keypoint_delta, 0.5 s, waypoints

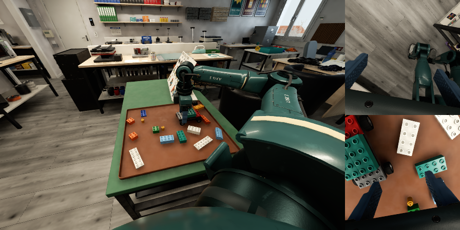R 50 341 447, 1 100 1, 10 1 -100, 72. L -407 274 -142, 0 100 1, 71 0 70, 110. Base. Head -44 37. Camera 1297, 0 60 80, 100 0 0

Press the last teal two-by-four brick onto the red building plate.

R497534440488500494512498498
